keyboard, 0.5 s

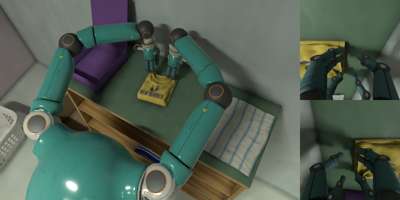R 60 862 728, -6 99 10, -37 7 -92, 30, tips 0 -24 145, 12 23 146, -12 23 146. L -26 861 767, 13 99 3, 38 -8 92, 30, tips 0 24 146, 12 -23 147, -12 -23 147. Base. Camera 1758, -5 83 55, 100 6 0

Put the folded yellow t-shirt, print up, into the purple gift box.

R> a4 r22 s10 z10 thumb 0 -4 0 index 0 5 0 middle 0 5 -1 L> a5 r23 s10 z10 thumb 0 5 0 index 0 -5 0 middle 0 -4 0
